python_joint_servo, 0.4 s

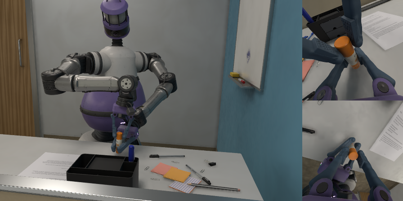R joints 79 40 -79 85 -105 101 74, 549 -281 850, -2 -17 -98, -50 -85 16, 21. L joints 74 -18 -113 51 -10 -12 -75, 555 -297 794, 48 -80 -36, -86 -51 1, 11. Torso joints 154. Camera 1407 -783 1218, -77 59 -22, 60 80 3
right.servo_j([1.377, 0.693, -1.384, 1.490, -1.834, 1.756, 1.290])
right.gripper.move(0.021)
left.servo_j([1.294, -0.306, -1.977, 0.890, -0.176, -0.206, -1.312])
left.gripper.move(0.011)
torso.move(0.154)

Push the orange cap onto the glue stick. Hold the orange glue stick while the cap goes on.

right.servo_j([1.394, 0.695, -1.379, 1.492, -1.820, 1.783, 1.287])
right.gripper.move(0.001)
left.servo_j([1.324, -0.305, -1.990, 0.915, -0.152, -0.222, -1.311])
left.gripper.move(0.000)
